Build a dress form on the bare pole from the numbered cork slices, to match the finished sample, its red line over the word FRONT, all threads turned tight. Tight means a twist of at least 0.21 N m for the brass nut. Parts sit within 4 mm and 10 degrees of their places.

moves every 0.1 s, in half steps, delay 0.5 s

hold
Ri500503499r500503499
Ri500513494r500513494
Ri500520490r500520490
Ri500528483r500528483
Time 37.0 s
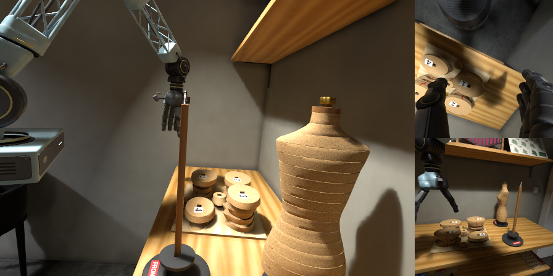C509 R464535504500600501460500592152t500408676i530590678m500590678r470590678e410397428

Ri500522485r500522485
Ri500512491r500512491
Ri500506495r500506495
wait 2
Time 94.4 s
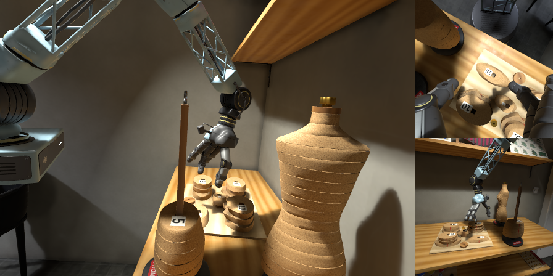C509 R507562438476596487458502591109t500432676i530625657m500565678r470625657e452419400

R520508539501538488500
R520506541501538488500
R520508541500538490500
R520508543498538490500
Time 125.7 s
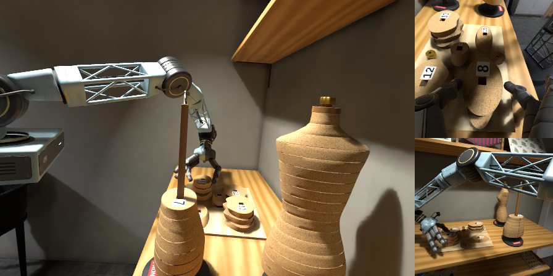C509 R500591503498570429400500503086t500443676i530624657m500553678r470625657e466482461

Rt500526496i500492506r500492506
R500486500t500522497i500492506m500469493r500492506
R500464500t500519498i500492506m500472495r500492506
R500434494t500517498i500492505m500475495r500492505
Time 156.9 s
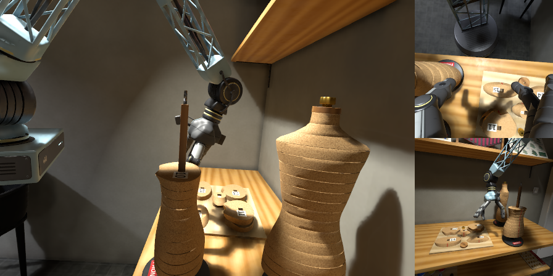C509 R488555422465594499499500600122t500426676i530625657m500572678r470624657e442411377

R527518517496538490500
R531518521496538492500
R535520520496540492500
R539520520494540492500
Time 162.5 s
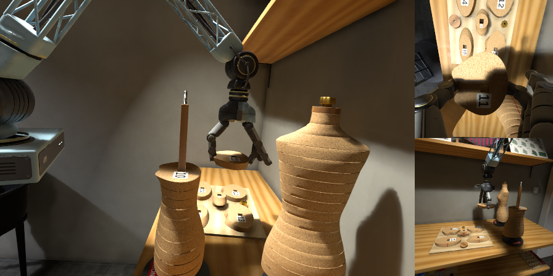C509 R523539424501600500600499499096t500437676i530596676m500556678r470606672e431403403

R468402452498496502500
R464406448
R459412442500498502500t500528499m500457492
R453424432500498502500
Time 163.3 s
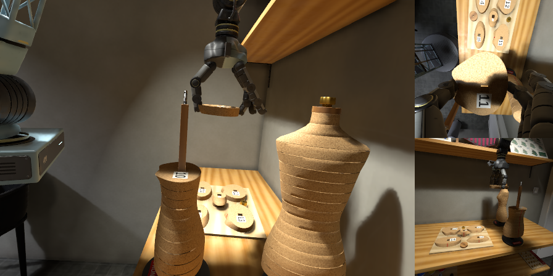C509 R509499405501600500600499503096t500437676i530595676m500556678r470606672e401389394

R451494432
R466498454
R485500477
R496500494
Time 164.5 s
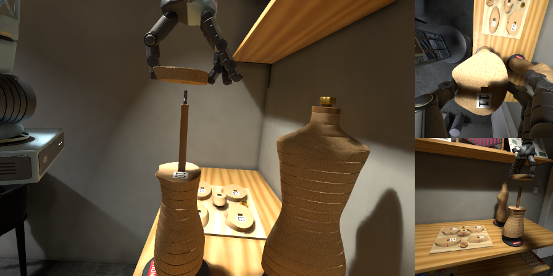C509 R487484376500600500600500505096t500437676i530595676m500556678r470606672e378384390

hold
R500528500t500523499i500499501m500464494r500502499
R500554500500498500500t500519500m500469496
R500564500t500517500m500473497
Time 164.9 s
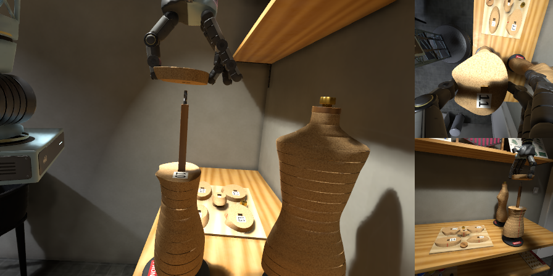C509 R487484376500600500600500505096t500437676i530595676m500556678r470606672e378384390

R498554500t500515500m500476497
R498552502498500498500t500514500m500478498
R498554502494500498500t500513500m500479498
R500548504482500499500t500512501m500480499
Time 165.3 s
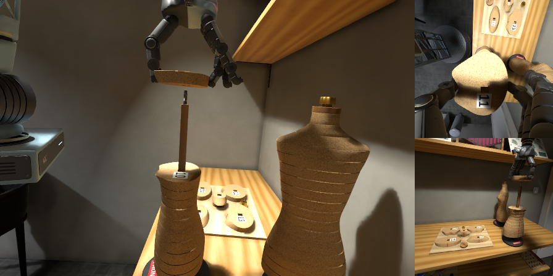C509 R487488376500600500600500505096t500437676i530595676m500556678r470607671e379384390

R498538506468500499500t500511501
R498534508460500498500m500481499
R500534508458500496500
R500536508458500496500t500511500m500482499
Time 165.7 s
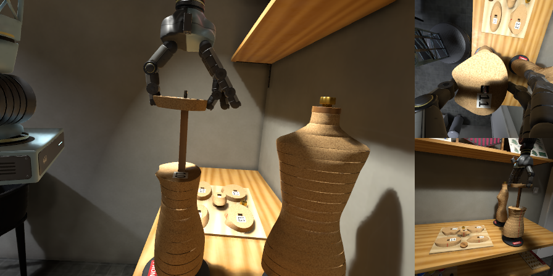C509 R488499376500600499600500506097t500437676i530594677m500557678r470608671e383384390

R500538508458498496500
R500544508458498498500
R500554506462500498500
R500570504476500499500
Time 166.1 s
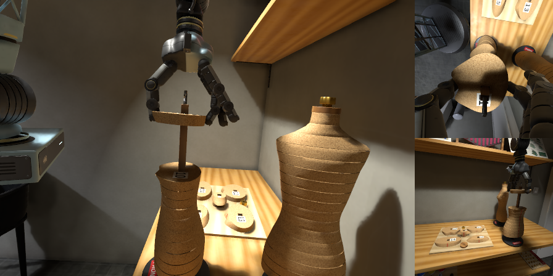C509 R487508376501598478600500505097t500436676i530594677m500557678r470608671e386385391

R500582502e566520511
R498578502
R500564502t500507500m500487499
R498540502t500502500m500495500
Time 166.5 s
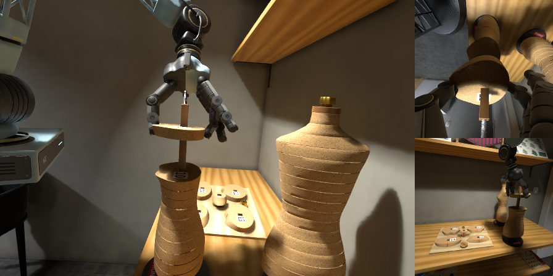C509 R487516377502588452600500506096t500437676i530594677m500556678r470608671e393386396

R498520500t500499500m500501500
hold
Rt500499500
Rt500499500m500501500
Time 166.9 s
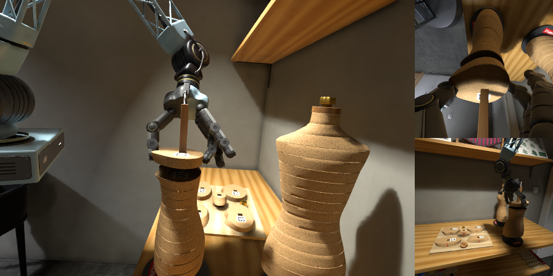C509 R488531377503584446600500505096t500437676i530594677m500556678r470608671e406390399

Rt500497500m500502500
R500500500t500490500i500510495m500509500r500506496
Rt500486500i500517491m500514500r500509494
Ri500521487r500512491
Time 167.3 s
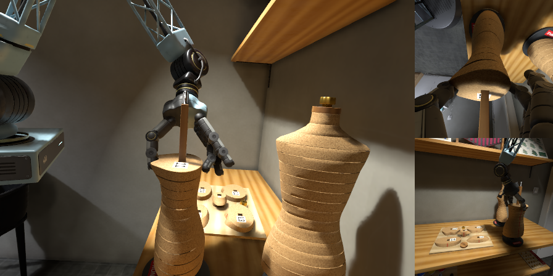C509 R487535377503584446600500505100t500435676i530594677m500559678r470608671e410392400

Rt500494500i500516489r500510492
Ri500514489m500502500r500509492
R500496502t500501500i500510493r500505495
R499482514r500504496
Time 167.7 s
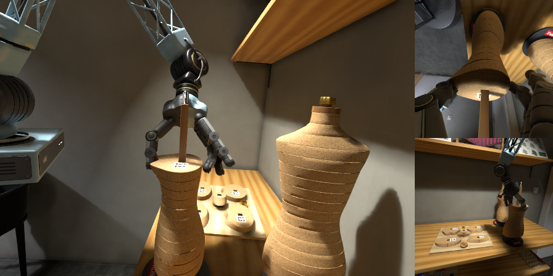C509 R487535377503584446600500505110t500430676i530599675m500564678r470610669e410392400

R499464532t500504500i500503497
R497458564502500500500m500499500
R496464590506500500500i500501499
R503480608510500500500
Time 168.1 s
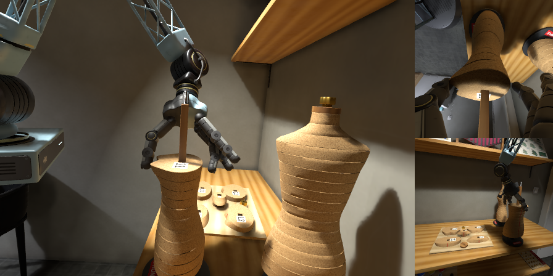C509 R487535377503584446600500505128t500421676i530620661m500573678r470621660e410392400

R513494611514502501500
R529514609520502503500
R543526602524502503500
R552534598526502501500
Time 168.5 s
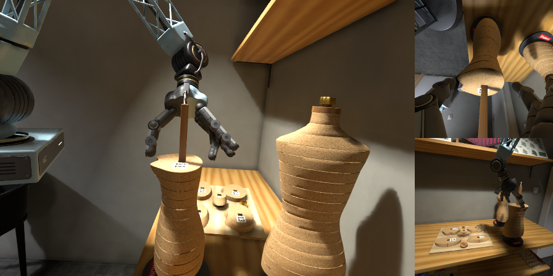C509 R487529386503585447600500506124t500425676i530624657m500573678r470620661e406390400

R552534594526504501500
R554536597526504501500
R554536595526502501500e560530505
R554538595528502499500
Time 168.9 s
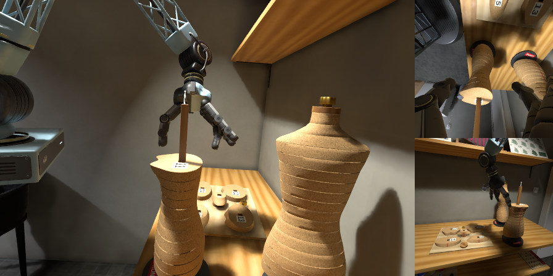C509 R490528409502590456600500505123t500426676i530625657m500572678r470620661e407391404

R554538595528502499500r500505496
R554542595524504499500
R554546595522504499500
R552552592520502499500
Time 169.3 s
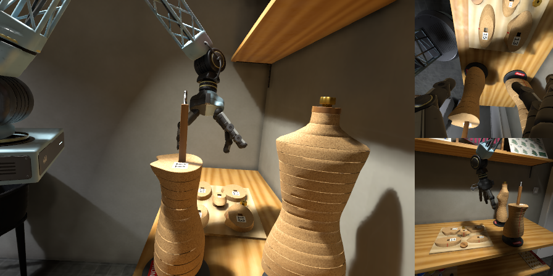C509 R501535429500596471600501503123t500426676i530625657m500572678r470620661e419396408

R550556590516502499500
R550562588512502499500
R548566588510502498500
R546570584508502498500
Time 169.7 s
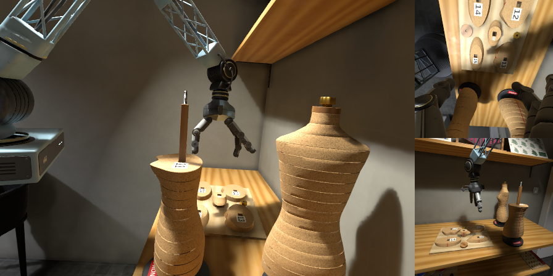C509 R512543448500599487600501501123t500426676i530625657m500572678r470624658e431404410

R544574582506504498500e558574543
R544578582
R544578582
R544578582502502496500
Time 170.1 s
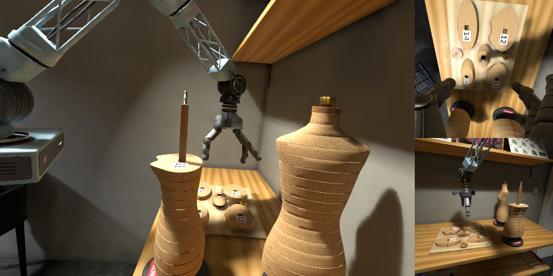C509 R522554467499600497600501500123t500426676i530625657m500572678r470625657e444415416

R540576578
R533570562
R524560543500502498500
R515536523
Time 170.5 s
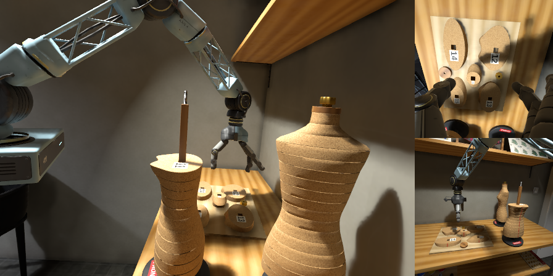C509 R531568484499600499600501498123t500426676i530625657m500572678r470625657e456430426

R506516508
hold
hold
hold
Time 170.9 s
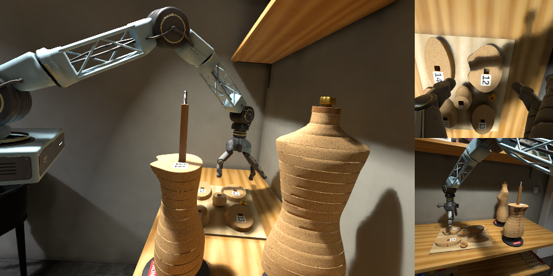C509 R538582498499600500600501497123t500426676i530625657m500572678r470625657e464447437

R500536496
R500568494t500501499m500498500
R498578496t500504499m500495500
R500556498t500505500i500498502m500491501r500498502
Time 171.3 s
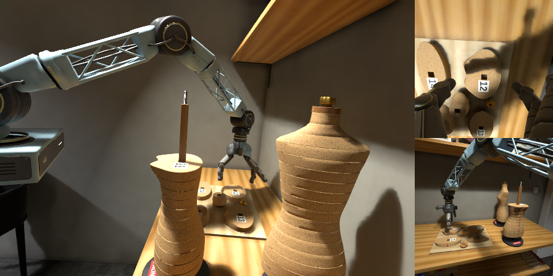C509 R539585500500600500600500496123t500426676i530625657m500572678r470625657e466452440

R498530498t500499500i500500501m500499500r500499500
R500518498t500502500m500498500
Rt500505500m500496500
R500502500t500509500m500492500
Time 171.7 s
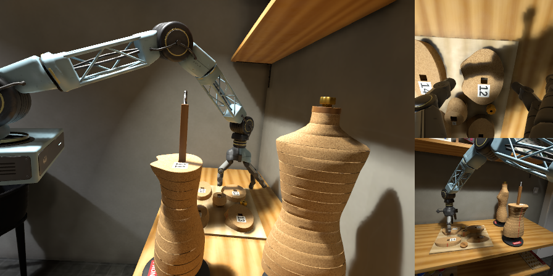C509 R539594500500600500600500496121t500426676i530625657m500572678r470625657e467456441

Rt500511500m500495500
Ri500502498m500495500
Rt500500501i500502498m500494500
Rt500509501i500499501m500475499r500502498
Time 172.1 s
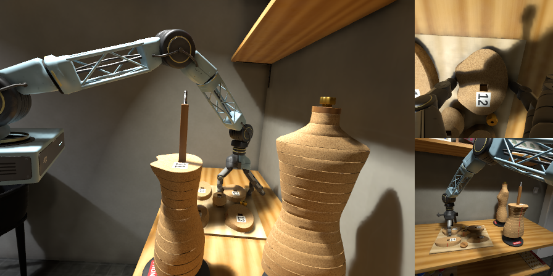C509 R539601499500600500600500496114t500429676i530624658m500567678r470620661e469461442

Rt500521500i500496504m500460495r500499501
R500488500t500527499i500492506m500458494r500495504
R498466500t500526499i500491507m500462494r500494504
R498436496t500524499i500492506m500469496r500494505e489458479
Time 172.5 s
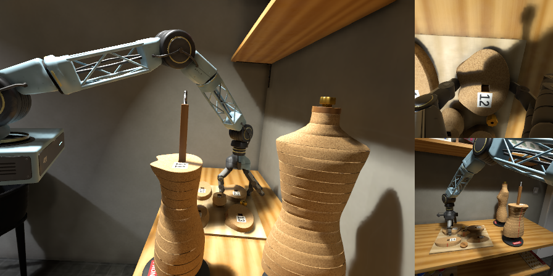C509 R539601500500600500600500496101t500437676i530622659m500562678r470619662e469461443

R495412486t500520499i500492505m500475497r500494504e483438469
R490402465t500516500i500493504m500480498r500492505e476422461
R476404449500498502500t500513500i500494504m500483499
R471412433t500511500i500493504m500484499r500495503
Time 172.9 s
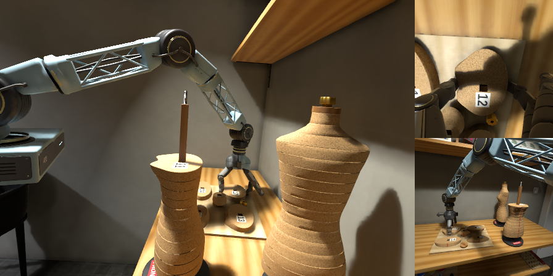C509 R540599500500600500600500496097t500435676i530616664m500556678r470615665e469460442

R471418425500498502500t500510500m500485499r500496502
R470420423i500497501m500486499
R468420422500498502500t500510500i500498501r500497501
R468418422i500497501r500497501
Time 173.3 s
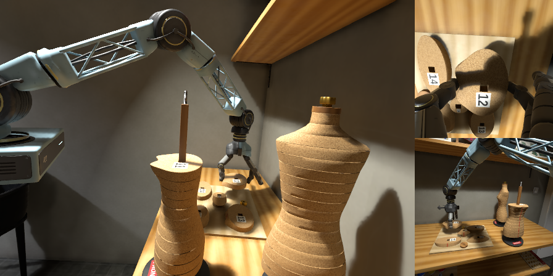C509 R538582495501600500600499497098t500436676i530606671m500557678r470606671e465449437

R470418423i500496502r500496502
R469418425498498502500t500511500m500484499r500496502
R470420423t500516500m500476498r500497501
R468420422500498502500t500525499i500501499m500463495r500500499
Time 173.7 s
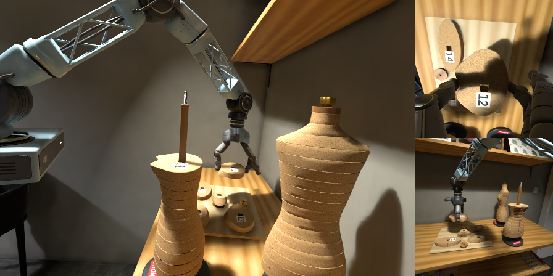C509 R531566480501600500600499498099t500435676i530600674m500558678r470601674e457431426

R470420423t500531498i500500499m500455492r500500499
R470420423t500531498i500499500m500454492
R469420425498498502500m500454491r500499501
R469420425t500532497i500499501
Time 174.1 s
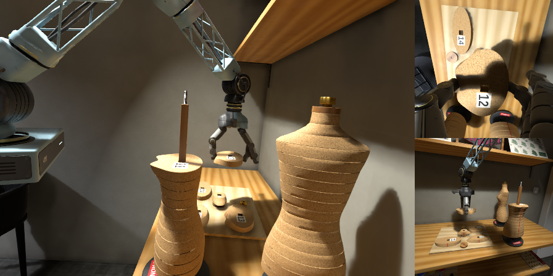C509 R525549465501600500600499499099t500436676i530597676m500558678r470597676e447416415

R468418422
R470420423500498502500
R470418423
R470420423
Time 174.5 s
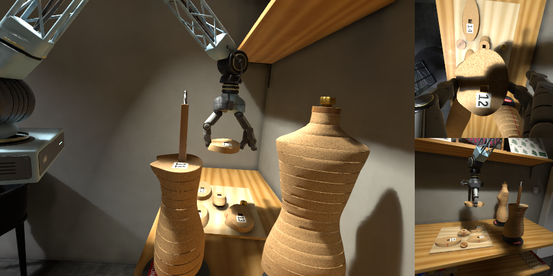C509 R518533449501600501600499500097t500436676i530596675m500557678r470596675e433404405

R470420423500498502500
R470420423
R470420423
R468424418498498502500
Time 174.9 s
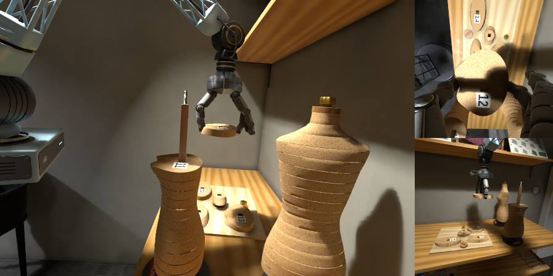C509 R512517434501600500600499502097t500436676i530596676m500557678r470595676e418395397

R466432414
R462442408
R460454402
R459464398500498502500
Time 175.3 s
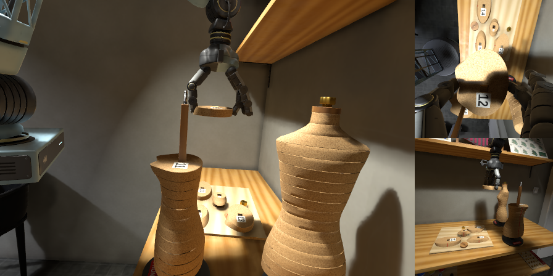C509 R505501418501600501600499503097t500436676i530595676m500557678r470595676e403389393

R461476398
R462488406
R468496420
R478500447
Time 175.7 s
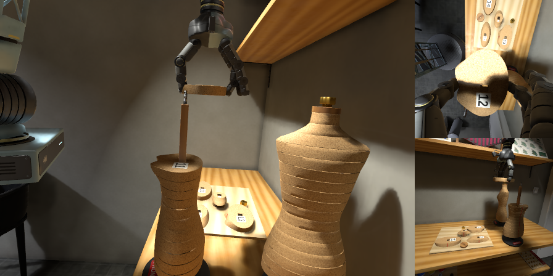C509 R498488401501600500600499504097t500436676i530595676m500557678r470595676e389385391

R489500473
hold
hold
hold
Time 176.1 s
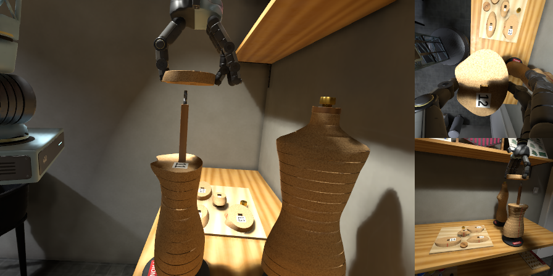C509 R490484381501600501600499505097t500436676i530595676m500557678r470595676e380384390

R500526500500498502500t500526498i500499500m500462494r500499500
R500552500t500522499m500468496
R500562500t500519499m500472497
R500552500t500517500m500475498
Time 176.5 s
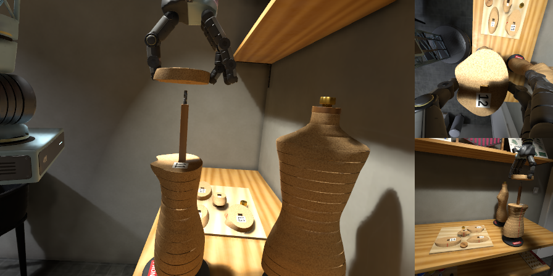C509 R488484376501600500600499505097t500436676i530595676m500557678r470595676e378384390

R498546500498500498500t500515500m500477499
R498548500496500498500t500514500m500479499
R500546502486500499500t500514500m500480499
R498542506472500499500t500513500m500481499
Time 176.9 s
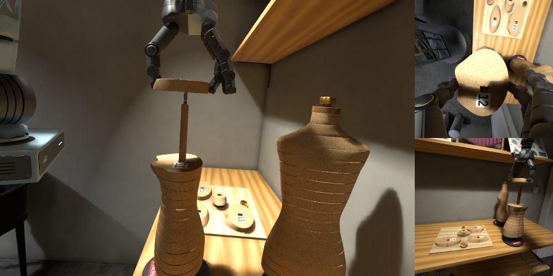C509 R488491376499600500600501506097t500436676i530594676m500557678r470594676e380384389

R500538508464500496500
R498534508462498496500t500512500m500482499
R500532506462498498500
R500534506460500498500
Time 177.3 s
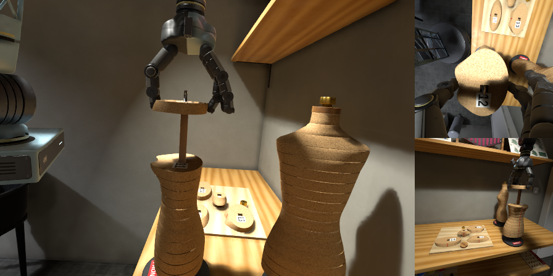C509 R488501376500600498600500506098t500436676i530594676m500557678r470594676e383384388

R500534506460500496500e540510506
R500538506462498496500
R500550504470498499500
R500566504480498499500
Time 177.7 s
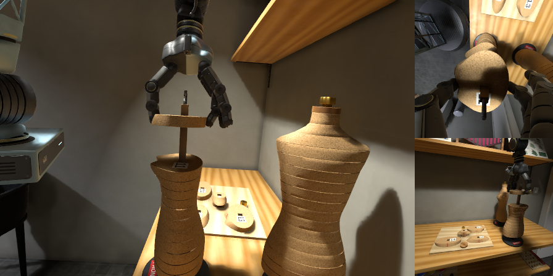C509 R488508376501597475600500506098t500436676i530594676m500558678r470594676e386385390

R500568502
R498558502t500509500m500487500
R500536500t500503500m500496500
R500518500t500499500m500501500
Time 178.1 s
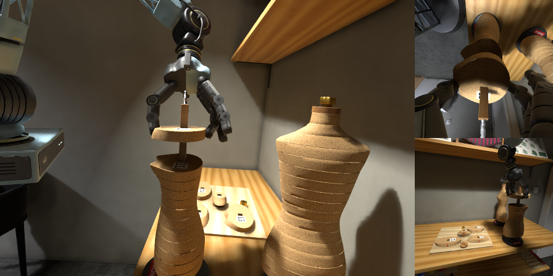C509 R488516377503587451600500506098t500436676i530594676m500558678r470594676e394387392

R500506500
Rt500499500
Rm500501500
Rt500497501i500502499m500503500r500502499
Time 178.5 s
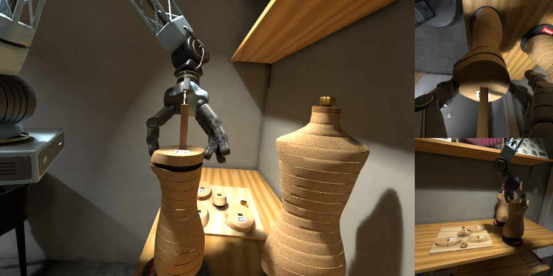C509 R488528377503584445600500506098t500436676i530594676m500558678r470594676e405390393

Rt500489501i500511494m500509500r500511494
Rt500486501i500517491m500512500r500517491
Rt500489500i500517490m500511500r500522487
Rt500495499i500515490m500506500r500517489
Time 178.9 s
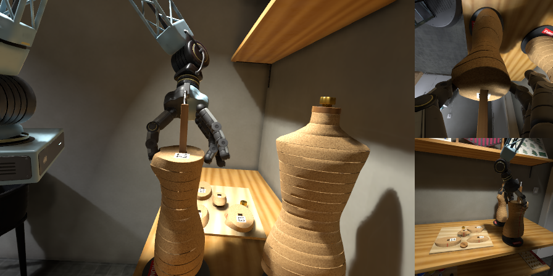C509 R488530377503584445600500506103t500434676i530594676m500560678r470594676e407391393

Rt500499499i500513491r500512491
R500496502t500501500i500510493r500507494
R499482514i500506495r500505496
R496464534t500501500i500503497m500499500
R495458566504500500500t500504500i500502498m500495500
